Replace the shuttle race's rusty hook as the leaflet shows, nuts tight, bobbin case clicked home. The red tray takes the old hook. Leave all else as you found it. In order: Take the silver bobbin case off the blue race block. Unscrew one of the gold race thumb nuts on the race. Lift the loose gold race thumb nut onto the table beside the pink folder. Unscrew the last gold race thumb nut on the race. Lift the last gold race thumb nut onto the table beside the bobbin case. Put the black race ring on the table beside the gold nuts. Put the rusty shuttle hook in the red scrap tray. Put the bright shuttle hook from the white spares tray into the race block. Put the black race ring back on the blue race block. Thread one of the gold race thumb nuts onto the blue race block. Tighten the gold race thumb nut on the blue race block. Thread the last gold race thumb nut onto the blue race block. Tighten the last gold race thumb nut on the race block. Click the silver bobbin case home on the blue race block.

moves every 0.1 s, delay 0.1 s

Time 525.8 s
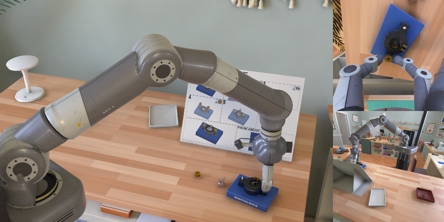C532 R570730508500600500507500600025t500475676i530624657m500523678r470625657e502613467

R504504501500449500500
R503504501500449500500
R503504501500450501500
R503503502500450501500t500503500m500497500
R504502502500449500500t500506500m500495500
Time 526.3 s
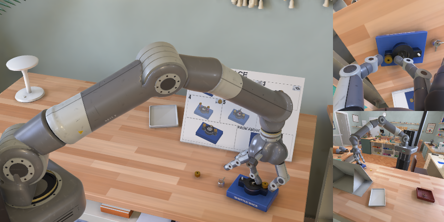C532 R570732508500600500420500561025t500475676i530624657m500523678r470625657e505615460

R503501501500450500500m500495500
R503501501500467500500t500502499m500498499
R503501501500488500500t500505498i500498502m500492497r500497503
R503501502t500510496i500494505m500485494r500494505
Rt500514495i500493506m500479492r500493506
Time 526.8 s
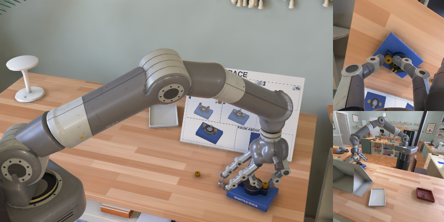C532 R570732508500600500400500495016t500479676i530624657m500519678r470624657e506616455

Ri500492506m500480492r500492506
Ri500492506r500492506
Rt500510497i500492506m500486495r500492506
R503499502t500505498i500492505m500493498r500492505
Ri500492505r500492505
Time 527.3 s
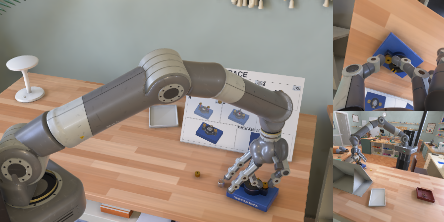C532 R570732508500600500400500496013t500480676i530613667m500517677r470613666e506616455

Ri500493504r500492505
Rt500505498i500492504m500493497r500492505
Ri500495503r500493504
R503500502500508501500t500506498i500495502m500491497
R503500502500528501500t500508497i500495502m500489496r500497501
